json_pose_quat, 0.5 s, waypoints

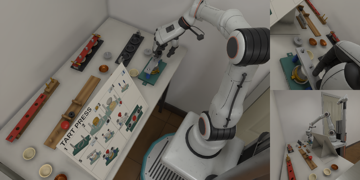R 445 -259 115, 1 -1 -100, 74 67 0, 23, tips 22 35 177, 21 99 178, 9 62 105, -14 57 94, -30 55 84. Base. Camera 152 467 973, 29 -45 -84, -83 -56 2
{"arm": {"position": [0.445, -0.259, 0.115], "rotation": [0.006, 0.406, 0.914, 0.000], "gripper": 0.023, "thumb": [0.022, 0.035, 0.177], "index": [0.021, 0.099, 0.178], "middle": [0.009, 0.062, 0.105], "ring": [-0.014, 0.057, 0.094], "little": [-0.030, 0.055, 0.084]}, "base": [0.000, 0.000, 0.000]}

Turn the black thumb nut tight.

{"arm": {"position": [0.486, -0.307, 0.114], "rotation": [0.001, 0.405, 0.914, 0.001], "gripper": 0.024, "thumb": [0.021, 0.035, 0.177], "index": [0.021, 0.097, 0.178]}}
